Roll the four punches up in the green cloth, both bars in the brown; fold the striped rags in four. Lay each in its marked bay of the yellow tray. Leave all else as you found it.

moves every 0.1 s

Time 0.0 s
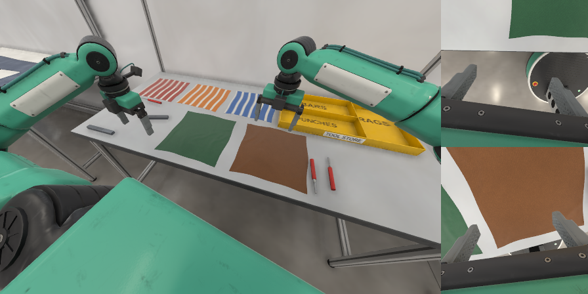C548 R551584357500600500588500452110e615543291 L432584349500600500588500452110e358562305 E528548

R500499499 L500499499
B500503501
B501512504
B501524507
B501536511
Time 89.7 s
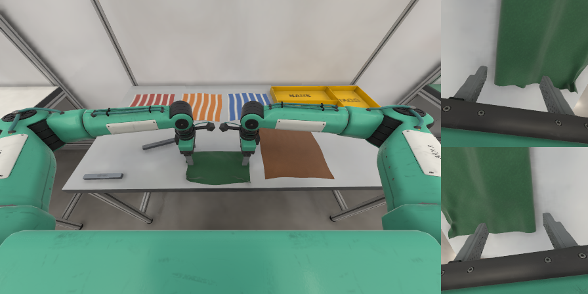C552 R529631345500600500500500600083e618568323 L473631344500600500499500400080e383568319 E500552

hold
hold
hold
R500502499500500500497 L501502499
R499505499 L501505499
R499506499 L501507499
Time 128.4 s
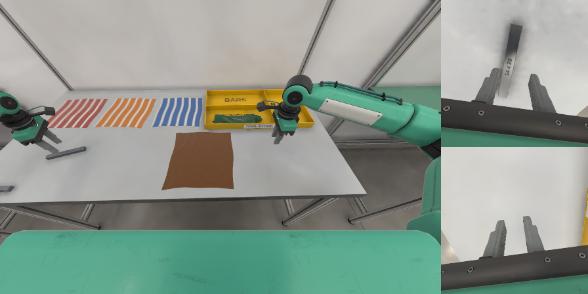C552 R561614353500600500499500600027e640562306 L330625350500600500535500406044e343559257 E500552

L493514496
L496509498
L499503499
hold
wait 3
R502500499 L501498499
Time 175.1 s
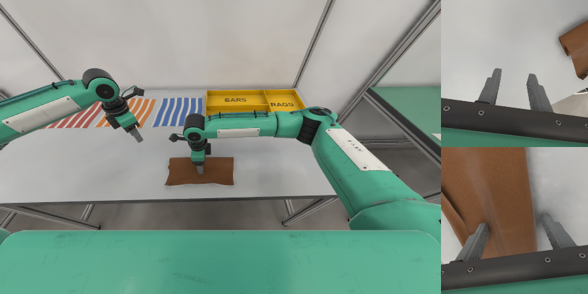C552 R484638339500600500500500600081e576578335 L422609350500600501571500430039e353559286 E500552

hold
R501499499500500500485
hold
hold
hold
R500499500500500500487
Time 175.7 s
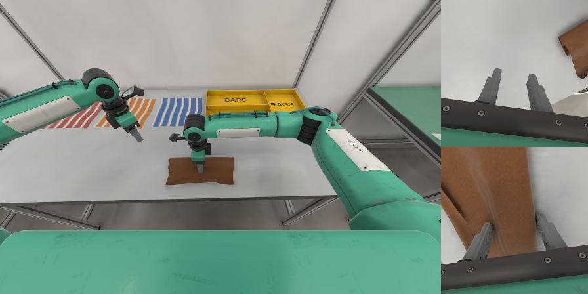C552 R484638339500600500500500600066e576578335 L422609350500600501571500430039e353559286 E500552

hold
R501499499500500500497
hold
R501499499501500500490
R501499499501500500490
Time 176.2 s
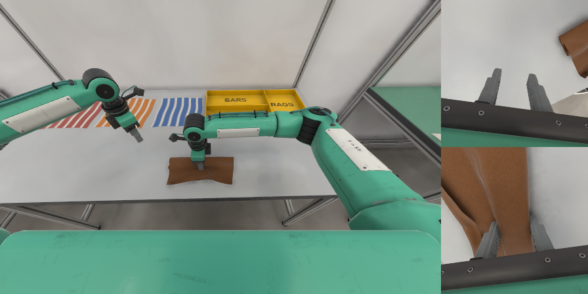C552 R484638339500600500500500600043e576578336 L422609350500600501571500430039e353559286 E500552

R501499499500500500490
R501499499500500501490
R501499499500500501490
R501499499500500500500
hold
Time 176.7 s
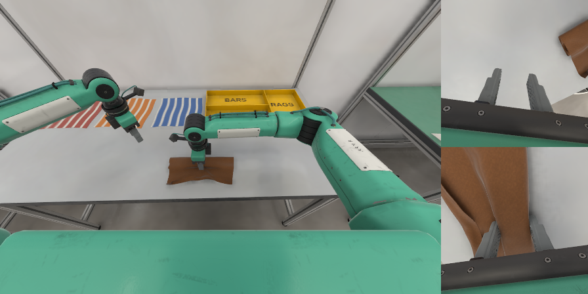C552 R484638339500600500500500600043e576578335 L422609350500600501571500430039e353559286 E500552

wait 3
R501497499
R501494499
R501491499
R500490499
R500490499
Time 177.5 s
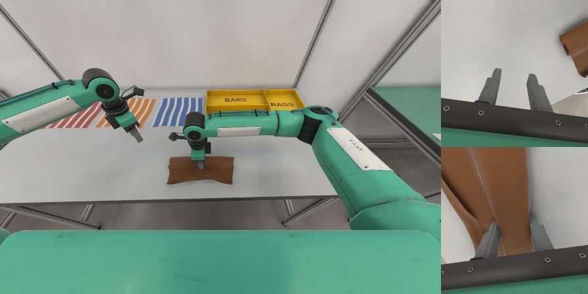C552 R484636339500600500500500600043e576577336 L422609350500600501571500430039e353559286 E500552

R500488499 L501499499
R501488499
R501487499
R501483499
R501478499
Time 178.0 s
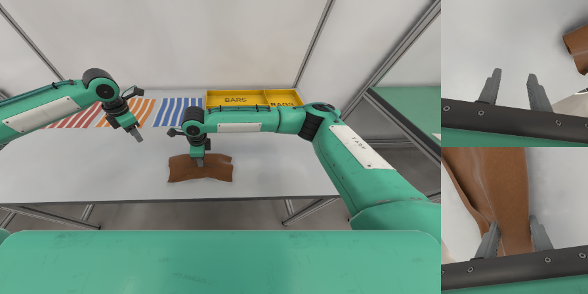C552 R484631339500600500500500600043e576575336 L422609350500600501571500430039e353559286 E500552

R501474499
R501471499
R501471499
R501471499e498482503
R501471499 Le501498502
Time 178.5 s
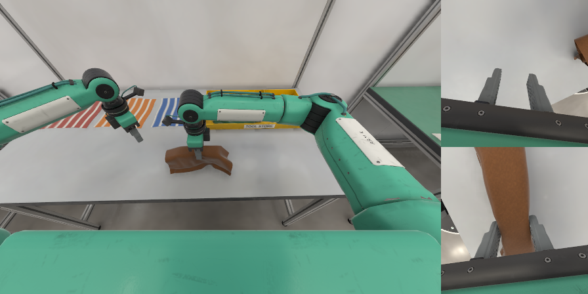C552 R484616339500600500500500600043e576567337 L422609350500600501571500430039e353559286 E500552

R501471499
R501472499
R501475498
R501479499
R501485499
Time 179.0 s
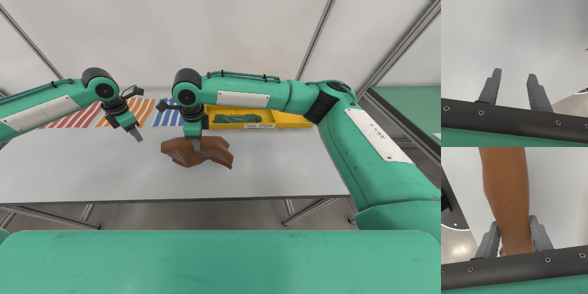C552 R484603339500600500500500600043e576559338 L422609350500600501571500430039e353558286 E500552

R501491499
hold
hold
hold
hold
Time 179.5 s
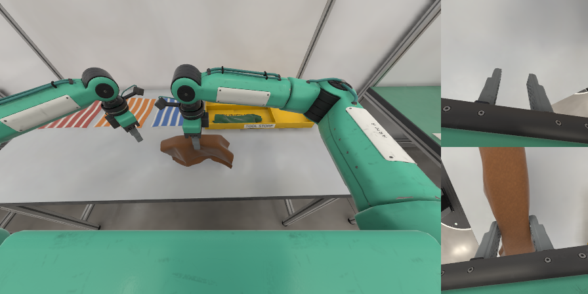C552 R484601339500600500500500600043e575559338 L422609350500600501571500430039e353558286 E500552

hold
hold
hold
hold
hold
hold
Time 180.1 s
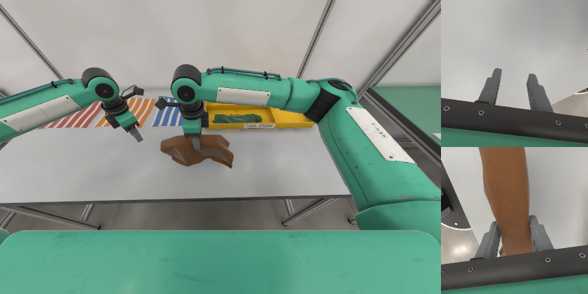C552 R484601339500600500500500600043e575559338 L422609350500600501571500430039e353558286 E500552

hold
hold
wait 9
B501500500
B503500500
B505501500
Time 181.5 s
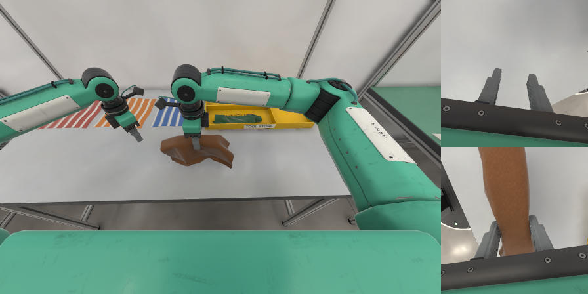C552 R484601339500600500500500600043e575559338 L422609350500600501571500430039e353558286 E500552

B506501500
B507501500
B508501500
B509501500
B510501501
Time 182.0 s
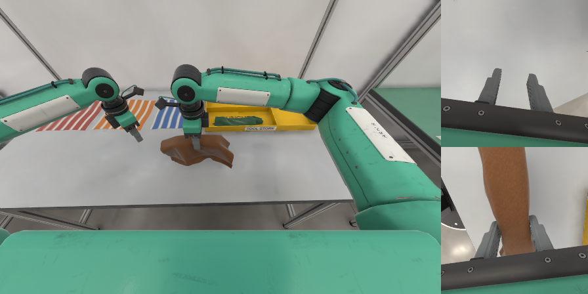C552 R484601339500600500500500600043e575559338 L422609350500600501571500430039e353558286 E500552

B510501501
B510501500
B510502500
B510502500
B509501500
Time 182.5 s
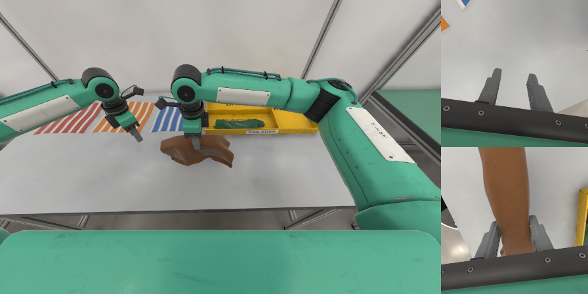C552 R484601339500600500500500600043e576559338 L422609350500600501571500430039e353558286 E500552

B508500500
B506501500
B505501500
B504500500
hold
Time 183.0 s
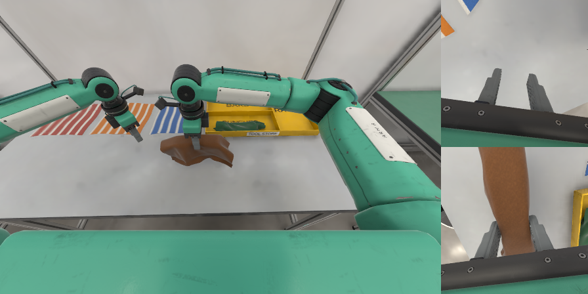C552 R484601339500600500500500600043e576559338 L422609350500600501571500430039e353558286 E500552

B501500500
B501501500
B503501500
B504500500
B505500500
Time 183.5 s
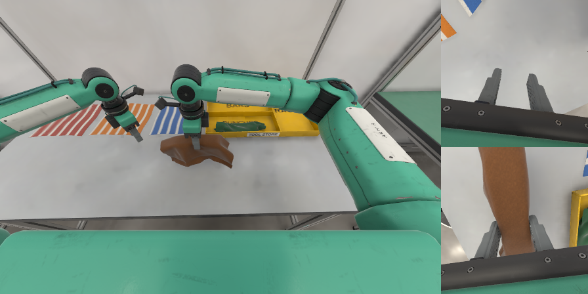C552 R484601339500600500500500600043e576559338 L422609350500600501571500430039e353558286 E500552

B507501500
B508501500
B509501501
B509501501
B510502500
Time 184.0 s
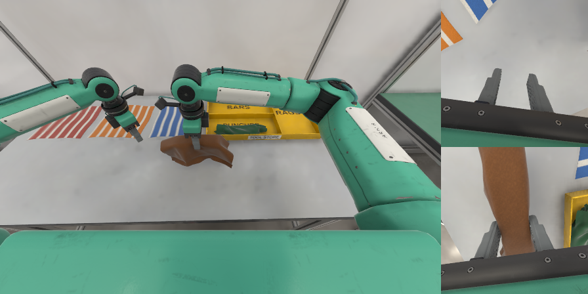C552 R484601339500600500500500600043e576559338 L422609350500600500571500430039e353558285 E500552

B510502500
B510501500
B509501500
B509501500
B508501500
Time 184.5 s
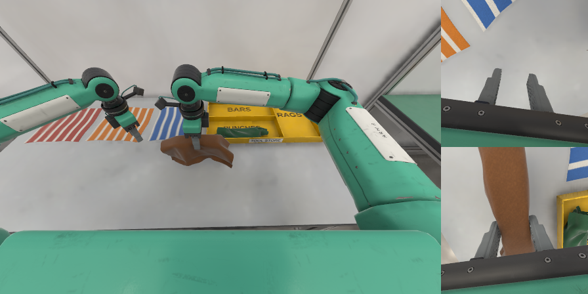C552 R484601339500600500500500600043e576559338 L422609350500600501571500430039e353558286 E500552

B506501500
B505501500
B504500500
hold
B501500500
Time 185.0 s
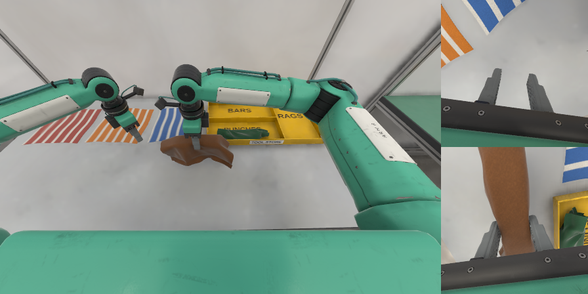C552 R484601339500600500500500600043e575559338 L422609350500600500571500430039e353558286 E500552

B502500500
B504501500
B505501500
B507501500
B509501501
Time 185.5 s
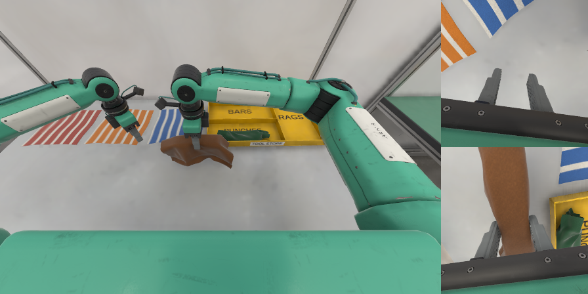C552 R484601339500600500500500600043e576559338 L422609350500600501571500430039e353558286 E500552

B509501501
B509501500
B509501500
B508501500
B507501500
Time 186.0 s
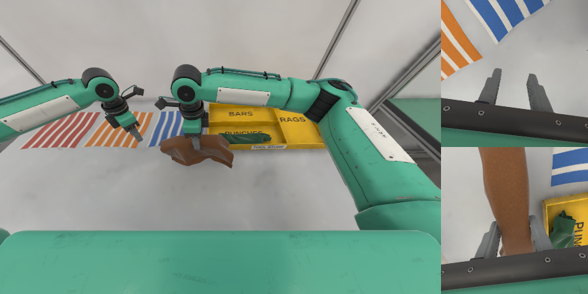C552 R484601339500600500500500600043e576559338 L422609350500600500571500430039e353558286 E500552

B506501500
hold
B501500500
hold
hold
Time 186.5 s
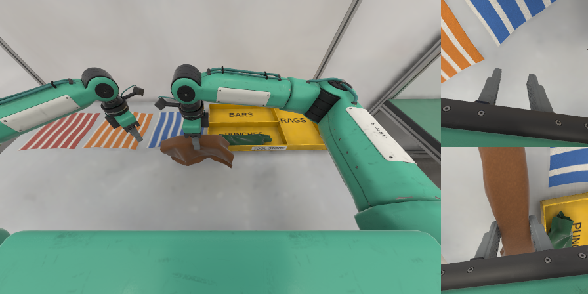C552 R484601339500600500500500600043e575559338 L422608350500600501571500430039e353558286 E500552

hold
hold
hold
hold
hold
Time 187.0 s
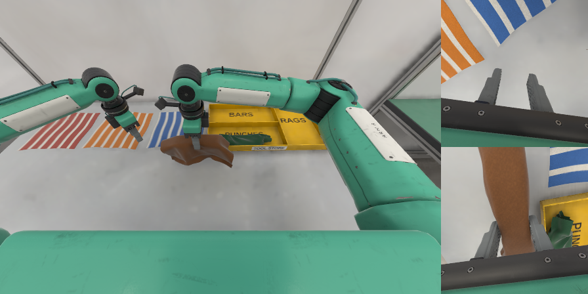C552 R484601339500600500500500600043e576559338 L422609350500600501571500430039e353558286 E500552

hold
hold
hold
hold
hold
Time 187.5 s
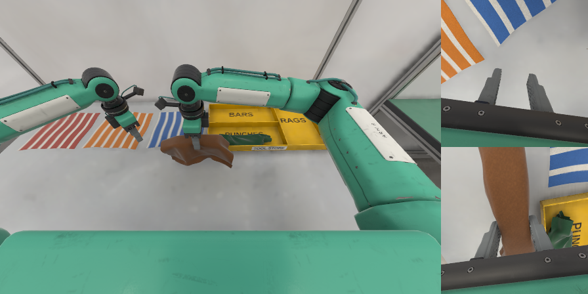C552 R484601339500600500500500600043e575559338 L422609350500600501571500430039e353558286 E500552

hold
hold
hold
hold
hold
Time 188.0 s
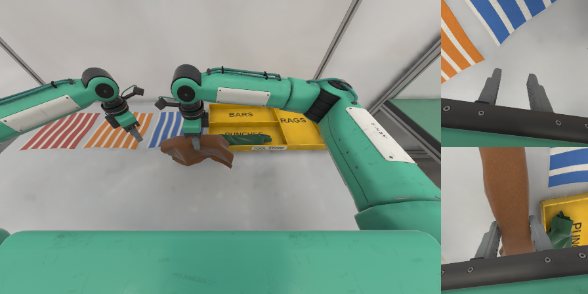C552 R484601339500600500500500600043e575559338 L422609350500600501571500430039e353558286 E500552

hold
hold
hold
hold
hold
R504496503
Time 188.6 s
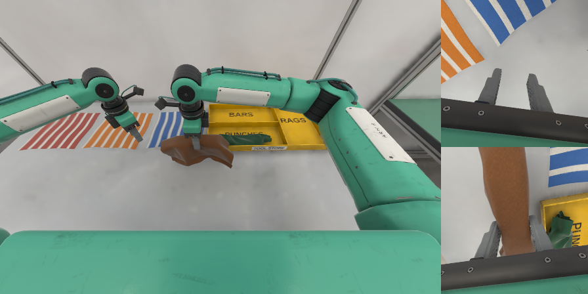C552 R484601339500600500500500600043e576559338 L422609350500600501571500430039e353558286 E500552

R507494509
R511492516501500500500
R515491520
R518490525501500500500
R519490529502500500500
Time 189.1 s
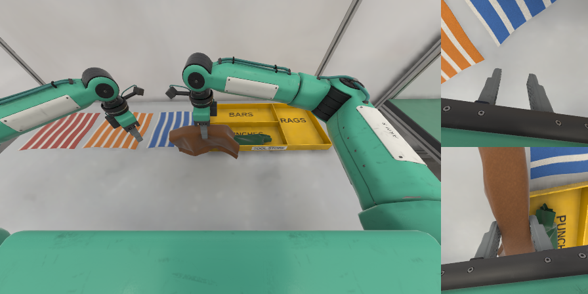C552 R491598351500600501500499600043e581557338 L422609350500600501571500430039e353558286 E500552

R520490530
R520491531501500500500
R520492531502500500500
R520494531
R520496530e509498498
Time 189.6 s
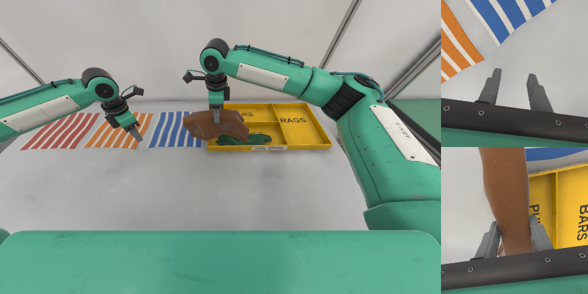C552 R502596368500600503499497600043e588555336 L422609350500600501571500430039e353558286 E500552

R521498531502500500500e508497498
R521499532e508499498
R520499531502500500500e505500499
R520499531e503500499
R521499531502500500500e501499500
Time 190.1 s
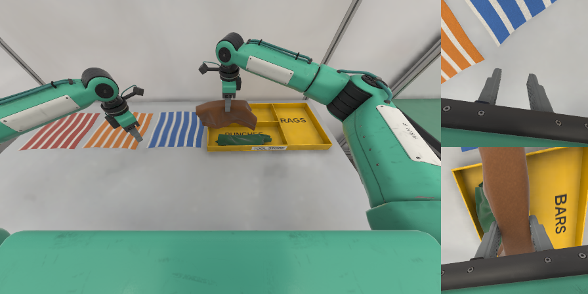C552 R513597386500600506499494600043e591555335 L422609350500600501571500430039e353558286 E500552

R521499531e501498499
R520498531e498499500
R520498531502500500500e494499502
R520499531e493499502
R520499531502500500500e492498502
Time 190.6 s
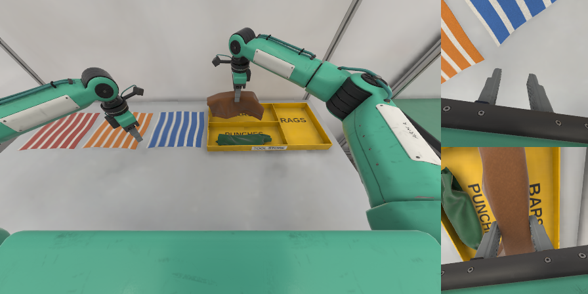C552 R524598404500600508499492600043e591554335 L422609349500600501571500430039e353558286 E500552

R520499530e490499502
R519500529502500501500e489500503
R517502526e487501503
R513504519e487502503
R509506512e489503503
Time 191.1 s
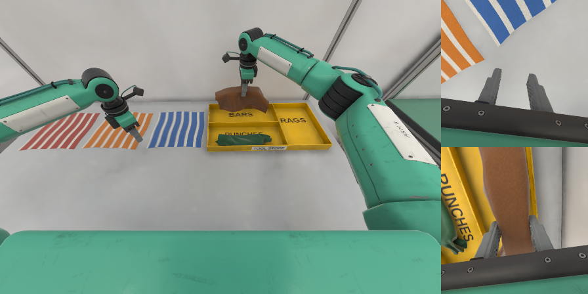C552 R532601418499600510499490600043e586555336 L422609349500600501571500430039e353558286 E500552

R505506507e491502502
R504506505501500500500
R503508504
R503510503
R502511501
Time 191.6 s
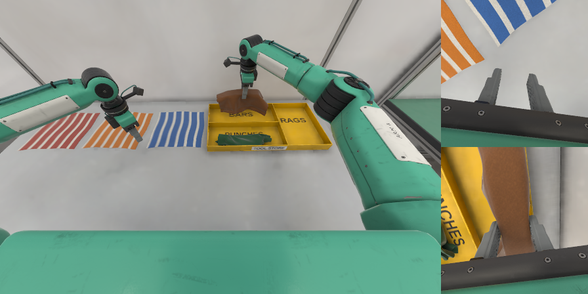C552 R534607422500599510499490599043e584557337 L422609349500600501571500430039e353558286 E500552

R502511501
R501510500
R500507499
R500502498
R501498498
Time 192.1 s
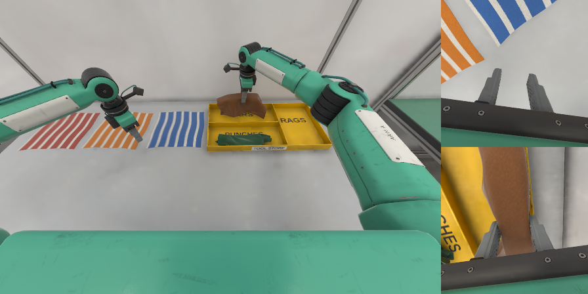C552 R534613422500599510499490599043e583560337 L422609349500600501571500430039e353558285 E500552

hold
hold
R501497499
hold
hold
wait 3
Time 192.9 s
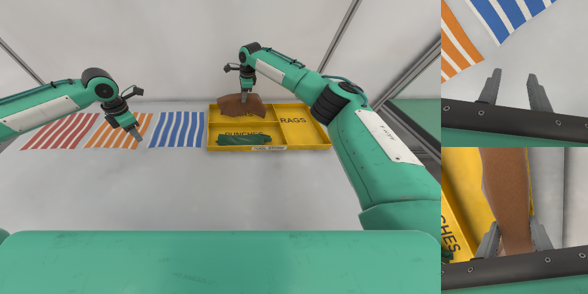C552 R534613422500599510499490599043e583560337 L422609349500600501571500430039e353558286 E500552

R501494502502500500500
R501492507503500500500
R500491509503500500500
R500492509504500500500
R501495507
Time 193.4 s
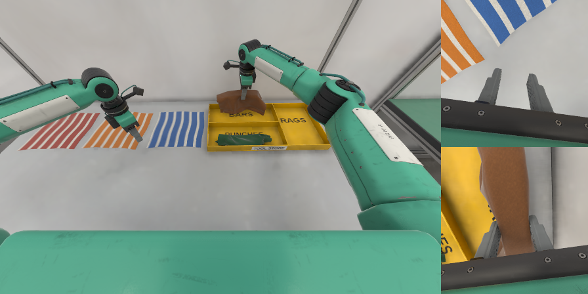C552 R534611427500599515499485599043e581559337 L422609349500600501571500430039e353558286 E500552

R501498505502500500500
R501503502
R501507499499500500500
R501509497498500500500
R501509496498500500500
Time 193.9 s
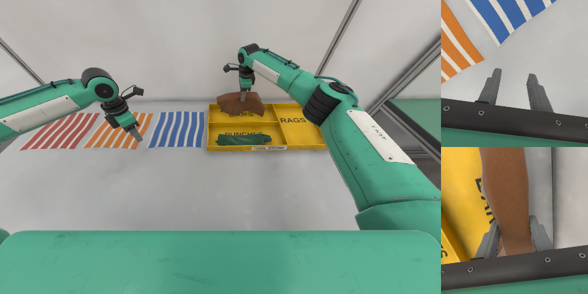C552 R534615428500599514499486599043e578561337 L422609349500600501571500430039e353558286 E500552

R501507494498500500500
R501505491498500501500
R501503489498500501500
R502502487498500500500
R501501486498500500500e506501499
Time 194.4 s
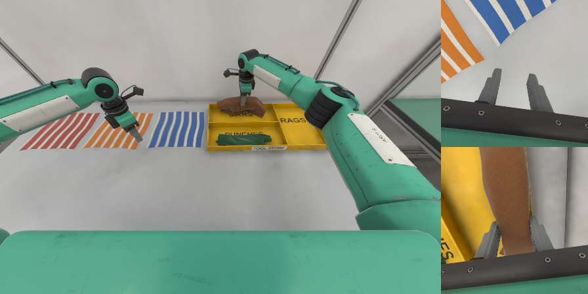C552 R534620424500599510499490599043e580564337 L422609349500600501571500430039e353558286 E500552

R501502486e508501499
R501502486498500500500e506504498
R501502486e505504499
R501502487498500500500e504503499
R501503487498500500500e503505499
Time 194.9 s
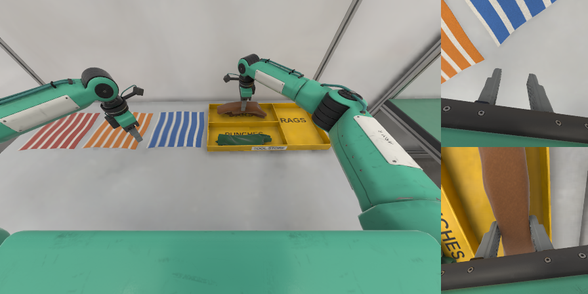C552 R534623417500600507499493600043e586565336 L422609349500600501571500430039e353558286 E500552

R500504487498500501500e503506499
R501504487498500501500e503505500
R502505488498500500500e503504499
R501505488498500500500e502505499
R500504488498500500500e501505499
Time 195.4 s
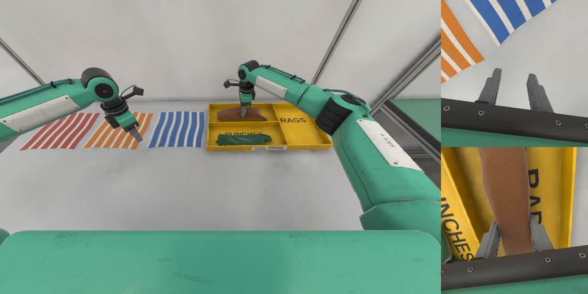C552 R534627411500600503499497600043e590568335 L422609349500600501571500430039e353558286 E500552

R501505489498500500500e501504499
R501505491e500504500
R501505493499500500500e499504500
R501504495e498503500
R501503496e498503500
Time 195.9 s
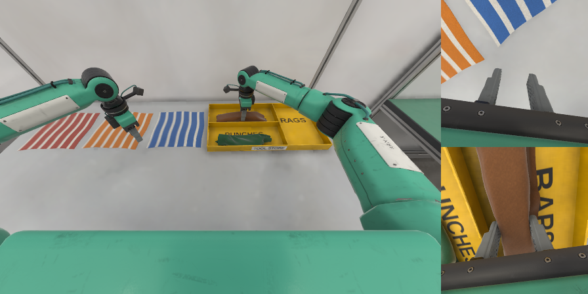C552 R534631408500600500499500600043e591570334 L422609349500600501571500430039e353558286 E500552

R501503497e498503500
R501503498e497505500
R501503498e496504501
R500503498e495501502
R500503499
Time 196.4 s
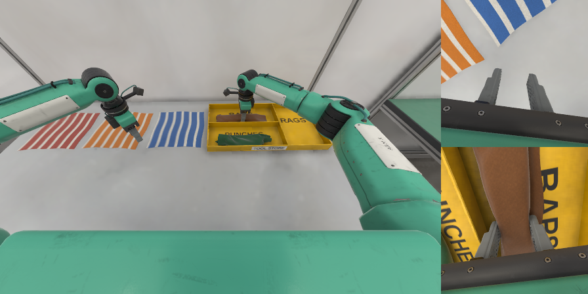C552 R534635407500600500499500600043e591572334 L422609349500600501571500430039e353558286 E500552

R501502499
R501501498
hold
hold
R501500499500500500510
R501500500500500500511
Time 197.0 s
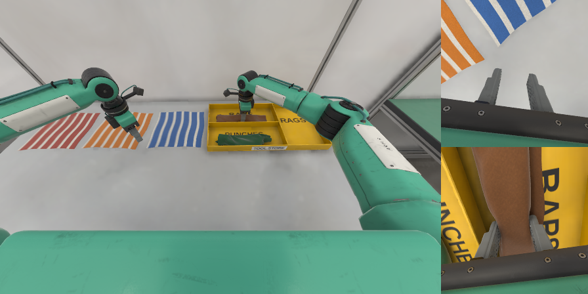C552 R534636407500600500499500600051e591572334 L422609350500600501571500430039e353558286 E500552

R501499500
R501498500
hold
hold
hold
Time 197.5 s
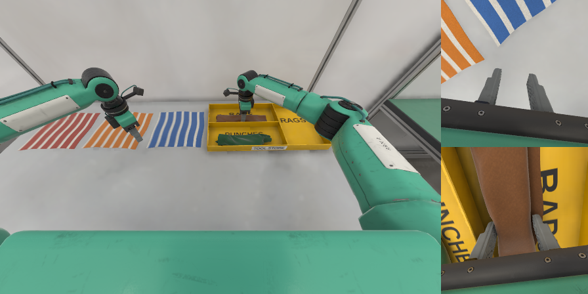C552 R534635408500600500499500600054e591572334 L422609350500600501571500430039e353558286 E500552

R501494499 L501499502500501500500
R501488499 L501501505500503500500
R501481499 L501502508500505500500
R501476499 L501503510500507500500
R501473499 L501504514500508500500
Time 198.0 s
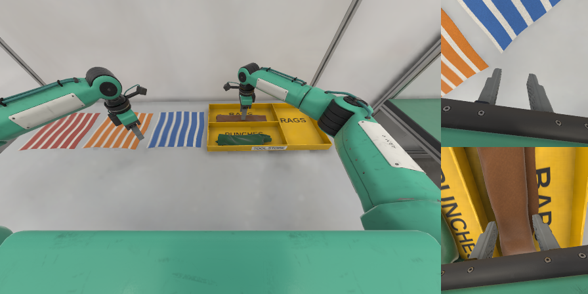C552 R534627408500600500499500600054e592569334 L422610354500600500564500424039e354558288 E500552

R500474498 L501505516501509500500
R496478498 L501506518501510501500
R491482497500500500497 L502507520500511501500
R483488494 L502507521500511500500
R476492492500499500496e483495505 L501506520501511500500
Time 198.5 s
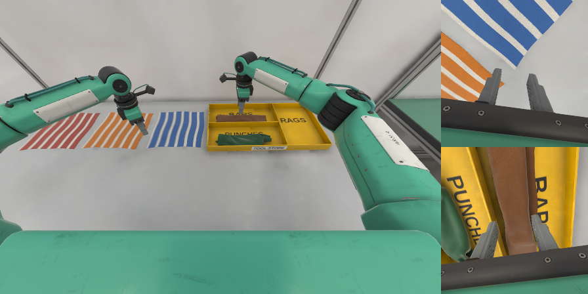C552 R528617406500600500499500600049e590565335 L423614365500600500548500412039e359560295 E500552

R467496490e478496505 L500505519501511500500
R460499488500500500497 L501506520500511500497
R458502488 L501507520500511500497
R458502488500500500497 L502507520501511500500
R458501488 L501506520501511501500e512500514
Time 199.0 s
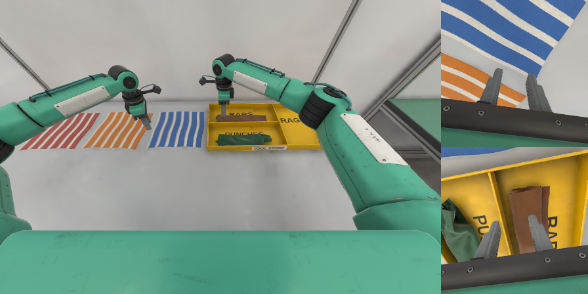C552 R506618400500600500498500600043e576564337 L423619377501600500528500404036e364562302 E500552

R458500488500499501497 L501506520500511501500
R459500488 L501506520500511500500
R460501488500500500497 L501507519501511500500
R463502489 L501507516501511500500
R469503490e470499498 L501508512501509500500
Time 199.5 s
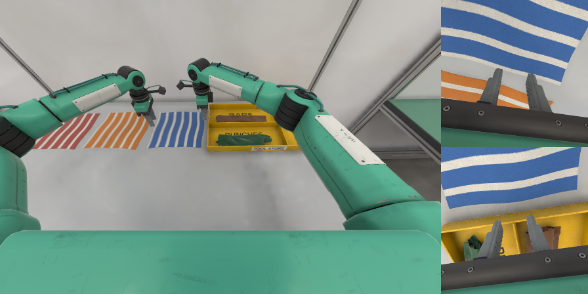C552 R484620395500600500498500600037e558565338 L423624387501600500507500400036e371564309 E500552

R479506493 L501508508501506501500
R487509496 L502508505500503501500
R493513497 L502509504500501500500
R496515497 L501511503
R498517498 L500511501
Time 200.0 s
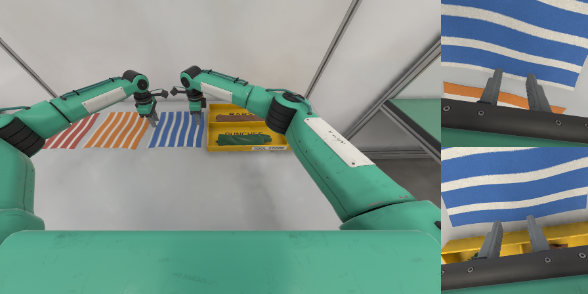C552 R477626393500600500497500600037e551567336 L423629391500600500503500400036e373566311 E500552

R500518499 L501509500
R501515499 L501507499e503500503
R502510498 L501505499e503499503
R502504499 Le502502501
hold
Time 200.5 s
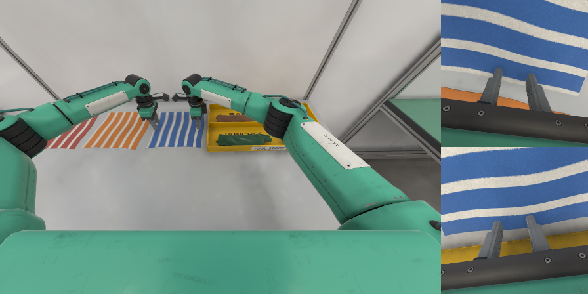C552 R477633394500600500497500600037e550571336 L423633391500600500503500400036e374567311 E500552

hold
R501499498
hold
R501500499 L501499499
R501502500 L501502499
R501505500 L501505500
